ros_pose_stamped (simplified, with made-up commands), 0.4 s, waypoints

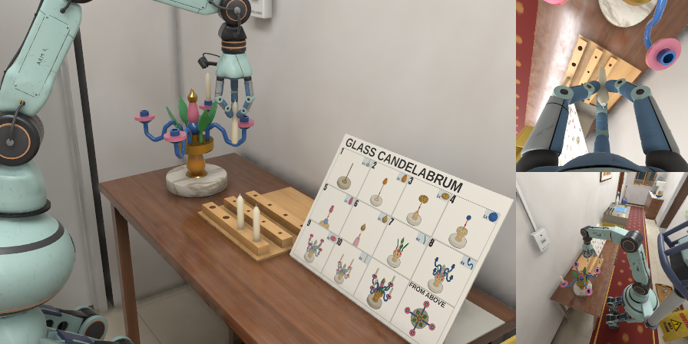R 422 -233 267, -1 1 -100, 98 -22 -1, 10, tips 0 -11 146, 12 7 146, -12 7 146. Base. Camera -507 -1267 669, 65 66 -38, 71 -70 -1
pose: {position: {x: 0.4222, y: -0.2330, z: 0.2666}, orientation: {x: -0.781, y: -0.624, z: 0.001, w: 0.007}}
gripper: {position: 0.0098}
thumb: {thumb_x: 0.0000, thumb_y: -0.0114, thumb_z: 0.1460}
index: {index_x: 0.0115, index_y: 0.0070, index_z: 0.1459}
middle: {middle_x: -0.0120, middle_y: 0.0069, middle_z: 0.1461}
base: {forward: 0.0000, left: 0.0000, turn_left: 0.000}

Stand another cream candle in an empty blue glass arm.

pose: {position: {x: 0.4969, y: -0.1802, z: 0.3233}, orientation: {x: -0.834, y: -0.551, z: 0.004, w: 0.012}}
gripper: {position: 0.0000}
thumb: {thumb_x: 0.0000, thumb_y: 0.0040, thumb_z: 0.1376}
index: {index_x: -0.0073, index_y: -0.0039, index_z: 0.1331}
middle: {middle_x: 0.0083, middle_y: -0.0049, middle_z: 0.1327}
base: {forward: 0.0002, left: -0.0001, turn_left: 0.000}
